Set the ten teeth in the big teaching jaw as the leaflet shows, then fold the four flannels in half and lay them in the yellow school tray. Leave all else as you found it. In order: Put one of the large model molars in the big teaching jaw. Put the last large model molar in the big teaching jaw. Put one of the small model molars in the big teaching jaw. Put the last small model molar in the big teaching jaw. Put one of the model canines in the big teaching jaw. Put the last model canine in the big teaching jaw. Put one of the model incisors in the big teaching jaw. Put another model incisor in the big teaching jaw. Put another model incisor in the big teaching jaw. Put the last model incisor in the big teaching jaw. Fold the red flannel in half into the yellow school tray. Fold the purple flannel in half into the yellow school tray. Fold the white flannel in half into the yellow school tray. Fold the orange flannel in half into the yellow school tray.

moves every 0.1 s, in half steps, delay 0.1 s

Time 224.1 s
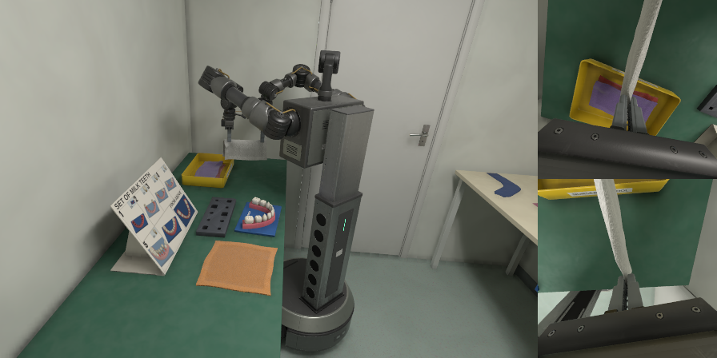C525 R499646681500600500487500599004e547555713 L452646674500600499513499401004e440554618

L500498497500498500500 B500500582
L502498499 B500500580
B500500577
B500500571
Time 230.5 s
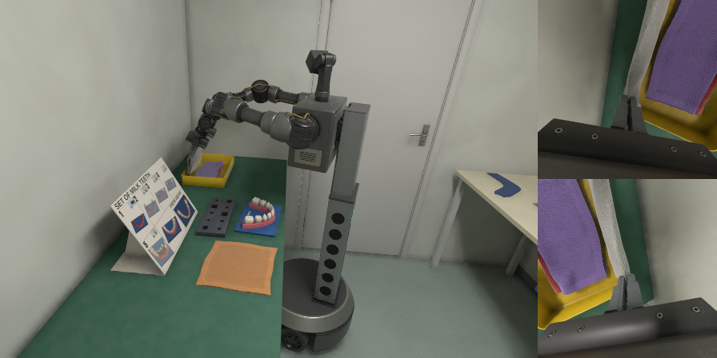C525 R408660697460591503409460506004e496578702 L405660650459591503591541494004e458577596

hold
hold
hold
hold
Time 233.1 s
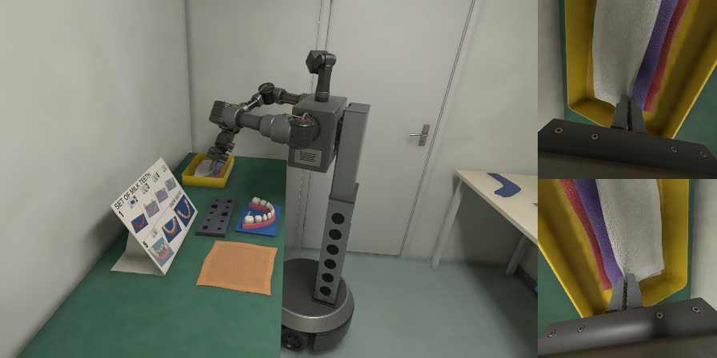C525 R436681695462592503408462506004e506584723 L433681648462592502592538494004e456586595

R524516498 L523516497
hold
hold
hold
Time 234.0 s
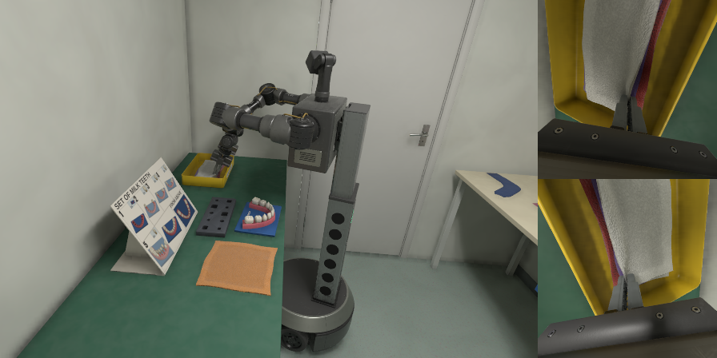C525 R441685695462593503408462506004e507585725 L438685648462593503592538494004e457588595

hold
hold
hold
hold
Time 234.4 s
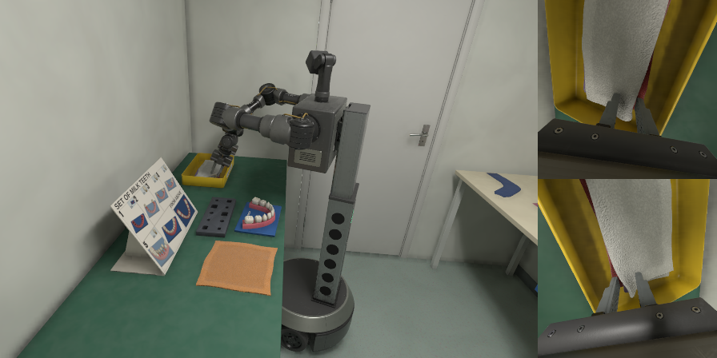C525 R441685695463593503408462506028e507585725 L438685648462593503592538494028e457588595

hold
R503498497 L503496500
R506488498 L506486501
R510470500 L510470500
R511456501499500498500 L512458498499500498500
R513448500499500496500 L513450497499500496500
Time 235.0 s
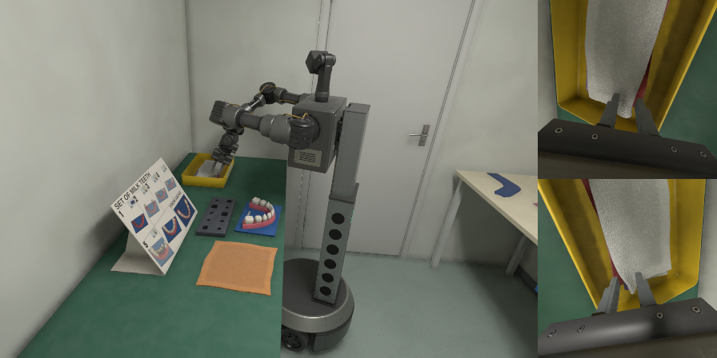C525 R442681695462593502408462506028e508584725 L439681648462593503592538494028e457586595

R513448500499500493500 L512446498499500493500
R512448498501500492500 L513448497498500491500
R513440494500500487500e501446489 L515440496500500487500
R514426492499500480500 L515428490499500480500e499434480
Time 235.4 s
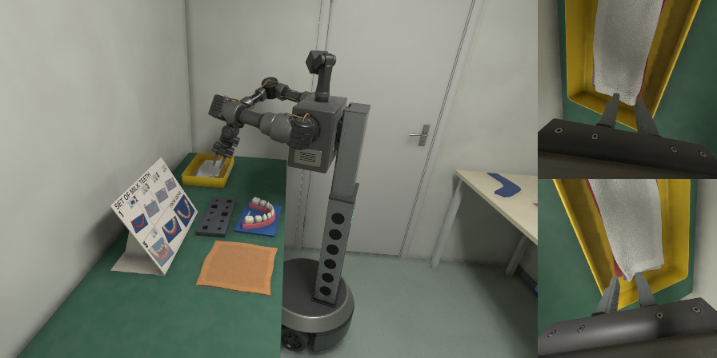C525 R444671694466594502406466506028e509577727 L441671648467594502594533494028e456579593

R517416489499500473500 L514416486497500474500e501420473
R517412486497502471500 L516412482497500471500e504422473
R514428489498500476500 L514430486498500476500e504442476
R506460495 L507460492
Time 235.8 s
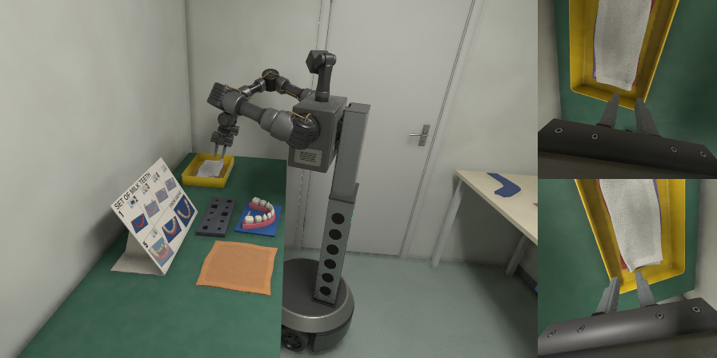C525 R447656692482598501402482507028e508565721 L444656645482598501598518493028e456566589

R502488499501500494500
hold
hold
hold
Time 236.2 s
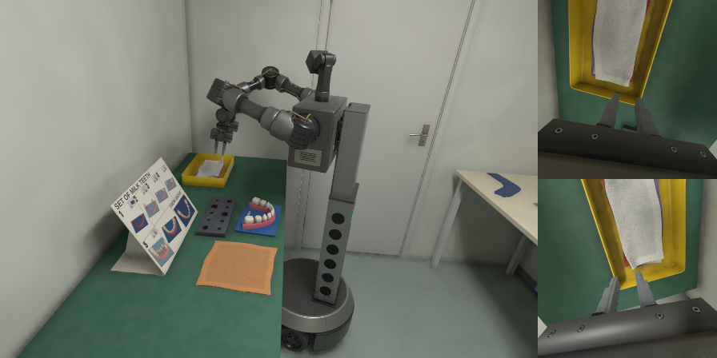C525 R448653692486599501401486507028e508561719 L444653645486599501599514493028e457562587

R502500499
R503500497500500500504 L503500497500500500504
R512504490500498497500 L515502490499498496500
R524506478499496493509 L531504478499496493509
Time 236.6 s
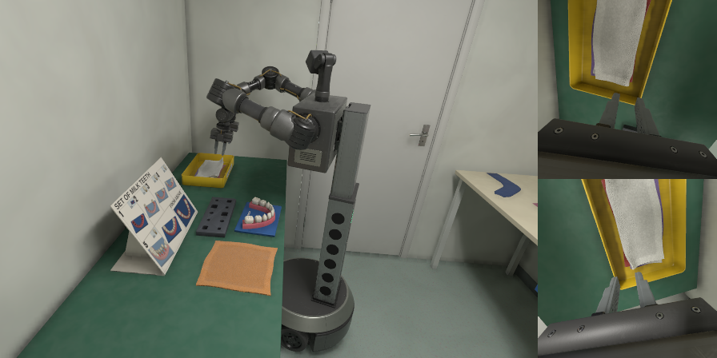C525 R448653692486599501401486507028e508561719 L445653644486599501599514493031e457562587

R536506465500492490500 L548506467500492490500
R544506459498492488504 L556506458500492490504
R547506457500492487500 L562506455500492487500
R549508458500492487504 L562506455500492487504
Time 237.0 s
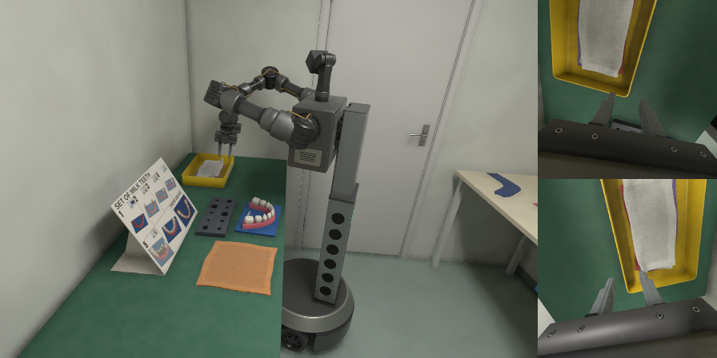C525 R455654686492600500400492502041e507561718 L454654638492600501600508498041e454563582

R543506460501492489500 L554506462500492487500e488504469
R535506467500492490500 L546506468500494490500
R521502481 L528504480499496493500
R509502492 L514502492
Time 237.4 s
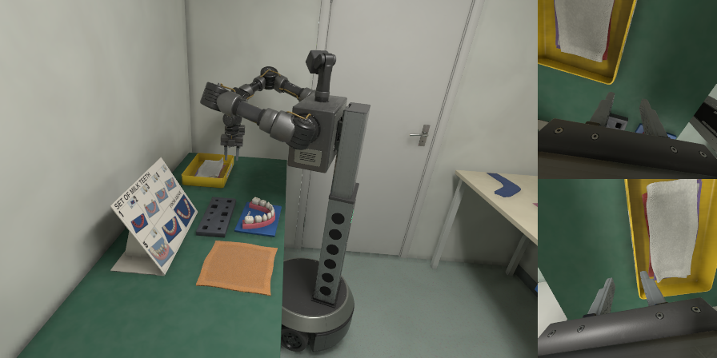C525 R462655679499600500400499497045e506561715 L464655631499600501600501502045e452564576

hold
hold
hold
B500500502
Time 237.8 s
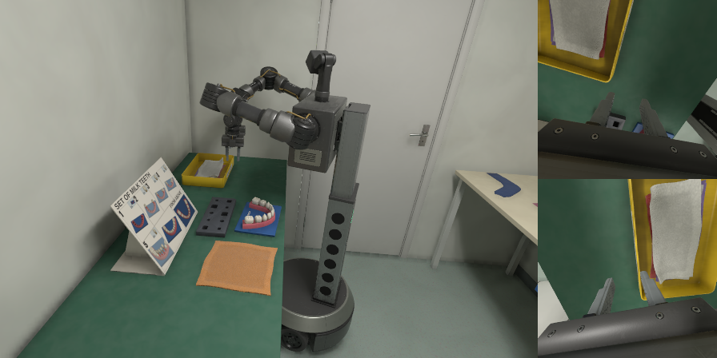C525 R463656678500600500400500497045e506561715 L464655631500600500600500503045e451564575

B500500507
B500500514
B500500522
L497500497 B500500530
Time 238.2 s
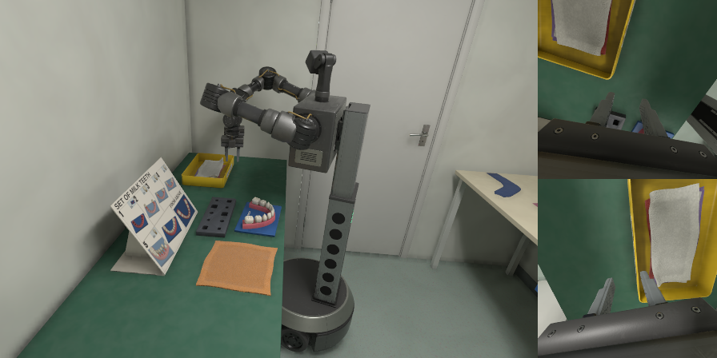C525 R461655675500600500400500494045e504561714 L464655628500600500600500505045e452564573

B500500538
R500498497 B500500545
B500500550
R500500497 L502500499 B500500556
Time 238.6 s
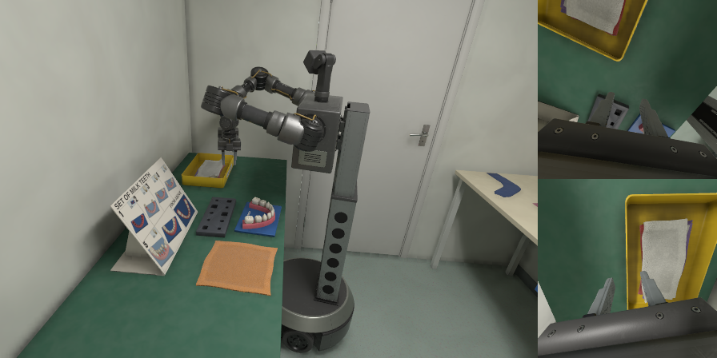C525 R453655661500600500401500483045e492561705 L461655614500600500599500517045e455564560

R500500497 B500500563
B500500568
L500498497 B500500573
B500500577
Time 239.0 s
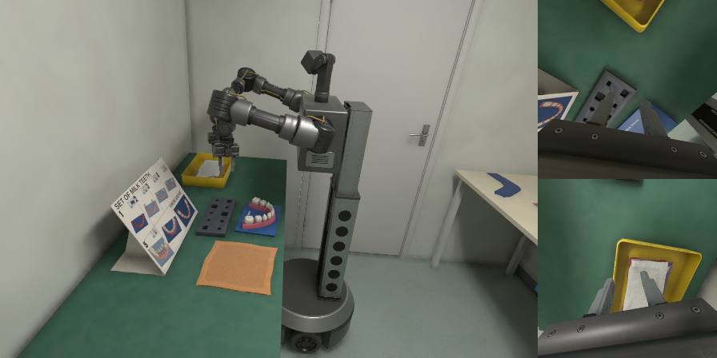C525 R444656637500600500406500465045e475561688 L461655593500600500594500535045e465564539

B500500581
L502500499 B500500582
B500500585
B500500586
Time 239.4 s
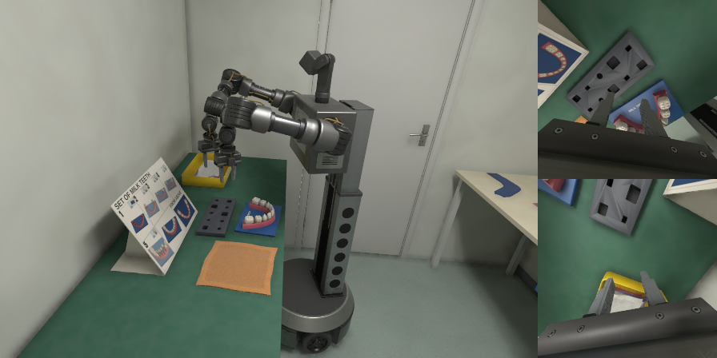C525 R440655605500600500417500444045e458561663 L466655566500600500583500556045e482564514

B500500587
R502500499 B500500588
B500500588
B500500585
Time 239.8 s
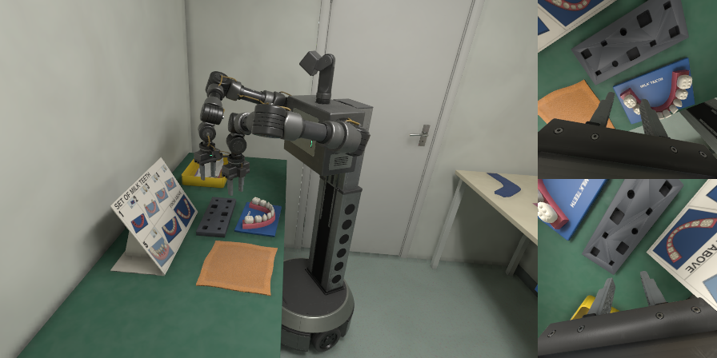C525 R443656570500600500434500425045e447561631 L479655539500600500566500575045e507564493

R500498500 B500500584
B500500580
B500500578
B500500575
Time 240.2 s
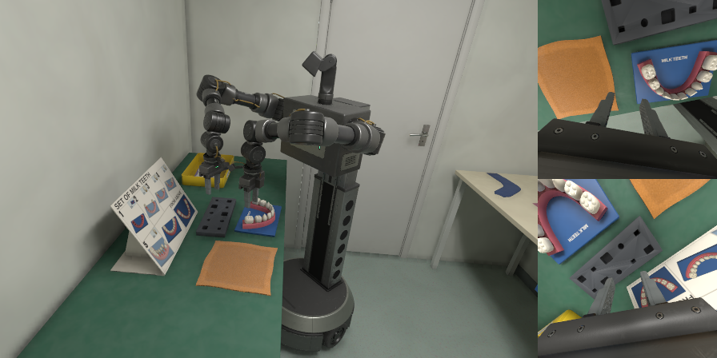C525 R455655539500600500454500411045e444561598 L497655517500600500547500588045e535564479

B500500569
R500500503 B500500564
B500500558
B500500552
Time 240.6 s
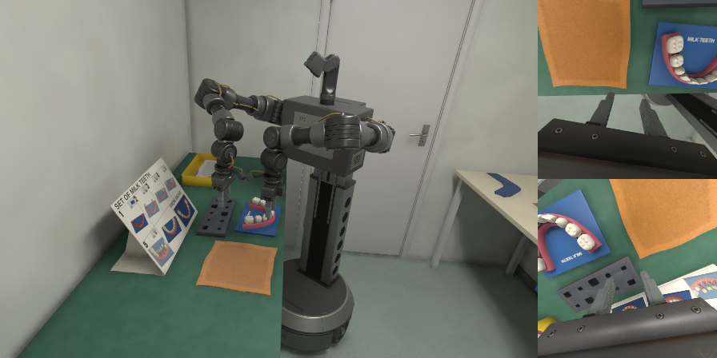C525 R470655516500600500472500404045e447561571 L515655503500600500528500596045e561564474

B500500547
L498500501 B500500539
R498500501 B500500532
B500500524
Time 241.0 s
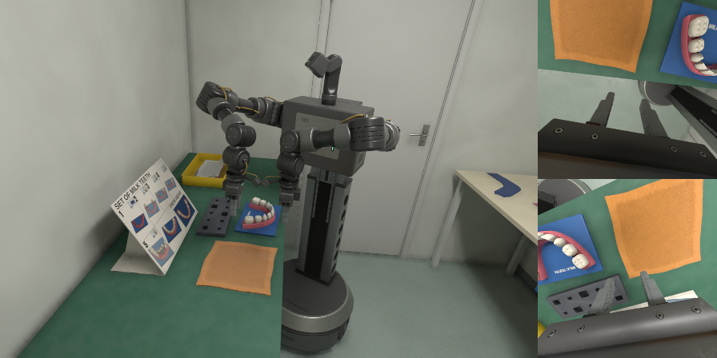C525 R482655503500600500485500401045e453561553 L529655496500600500516500599045e579564473

R497500503 B500500517
R497500503 L497500503 B500500509
hold
hold
